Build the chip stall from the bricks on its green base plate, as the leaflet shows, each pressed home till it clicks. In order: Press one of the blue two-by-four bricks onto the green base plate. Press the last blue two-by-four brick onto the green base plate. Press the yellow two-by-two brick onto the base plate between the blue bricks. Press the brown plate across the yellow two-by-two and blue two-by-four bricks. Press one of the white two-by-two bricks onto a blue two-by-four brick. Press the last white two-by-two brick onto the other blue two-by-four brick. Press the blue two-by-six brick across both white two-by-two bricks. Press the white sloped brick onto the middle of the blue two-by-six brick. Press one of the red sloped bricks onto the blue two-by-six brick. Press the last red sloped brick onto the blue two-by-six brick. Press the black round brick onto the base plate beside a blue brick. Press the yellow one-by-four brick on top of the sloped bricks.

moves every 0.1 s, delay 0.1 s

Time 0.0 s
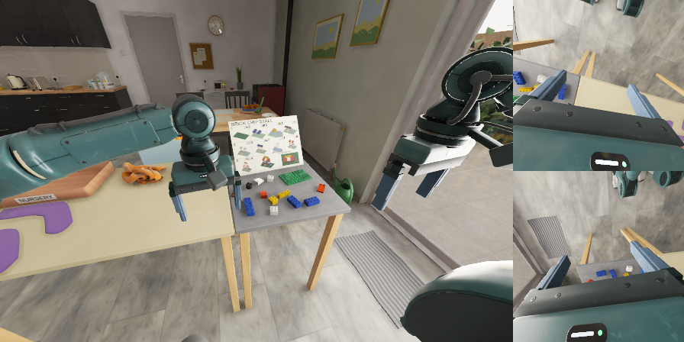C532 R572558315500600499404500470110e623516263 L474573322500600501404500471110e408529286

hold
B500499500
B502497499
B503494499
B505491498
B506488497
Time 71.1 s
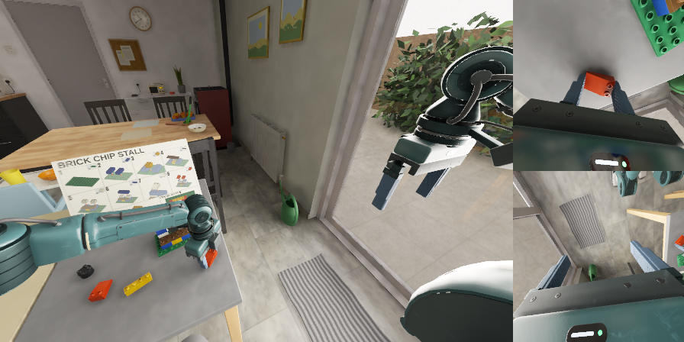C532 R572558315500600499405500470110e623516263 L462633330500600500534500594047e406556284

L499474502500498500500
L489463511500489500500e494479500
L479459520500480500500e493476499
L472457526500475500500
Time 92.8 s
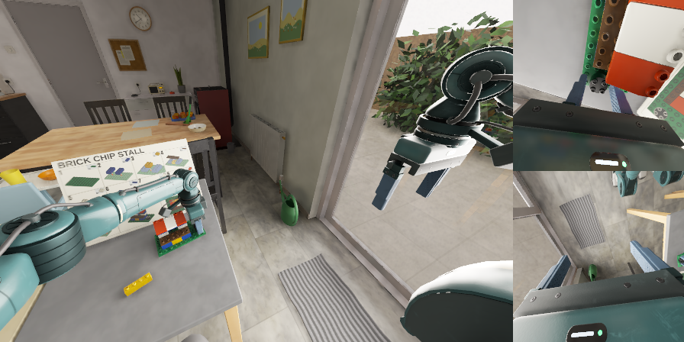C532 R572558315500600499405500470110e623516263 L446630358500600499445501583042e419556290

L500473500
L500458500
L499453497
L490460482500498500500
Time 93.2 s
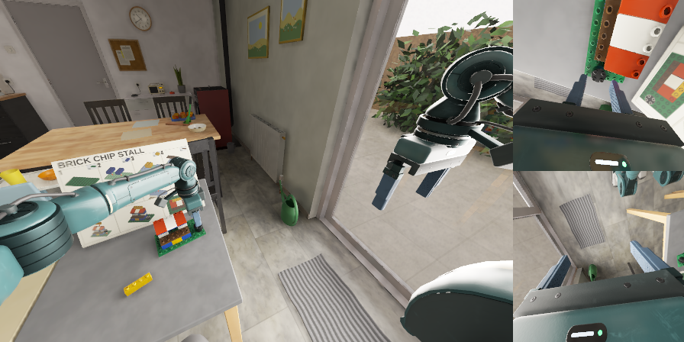C532 R572558315500600499405500470110e623516263 L446615357500600500445500584042e415548290

L479475466499497499500e453480479
L472489455499496499500
L471498452499496500490
L471503451499496500500
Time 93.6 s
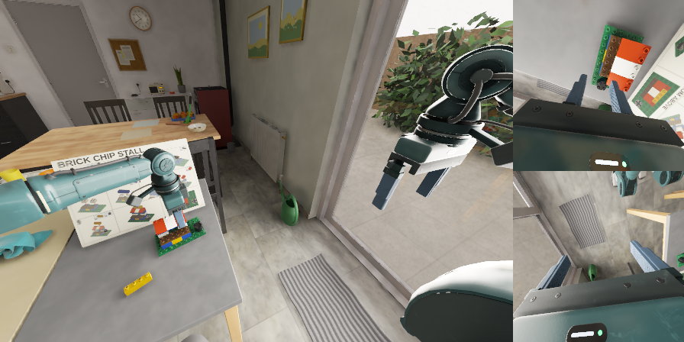C532 R572558315500600499405500470110e623516263 L436607341500600500441500581036e394542278

L470507451499496500500
L471518454499496500500
L474529458499497500500
L478533463499497500500e479509470
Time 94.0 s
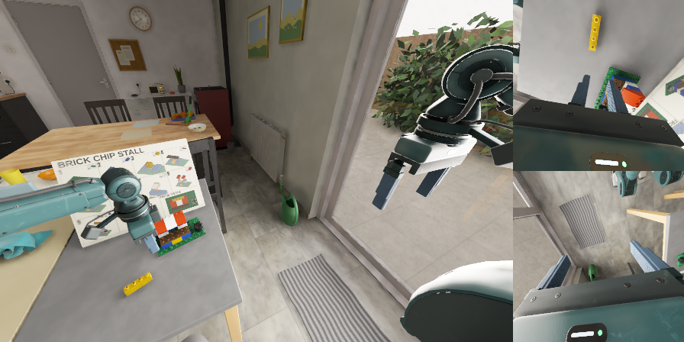C532 R572558315500600499405500470110e623516263 L425612325500600500437500578032e382543266

L481530468499497500500
L485523476500498500500
L490516484500499500500
L495508492
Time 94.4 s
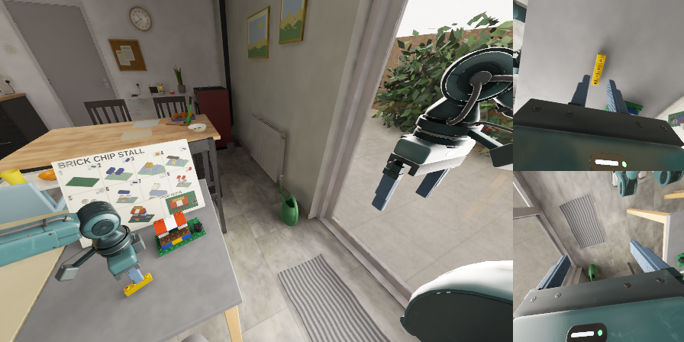C532 R572558315500600499405500470110e623516263 L417624313500600500434500575032e374547255

hold
hold
hold
L500509500
L500517499
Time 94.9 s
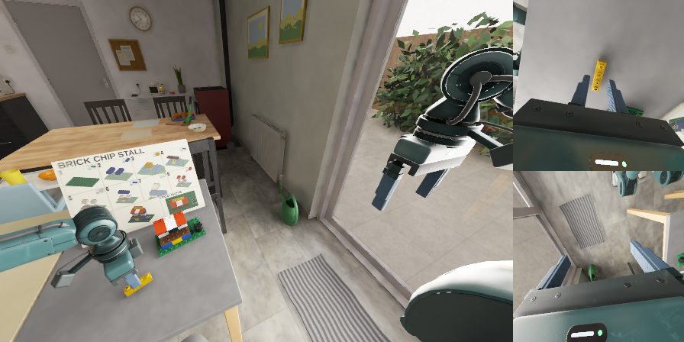C532 R572558315500600499405500470110e623516263 L416625311500600500434500575032e373548253

L500519499
L500514500500500500475
L500509500
L499505500
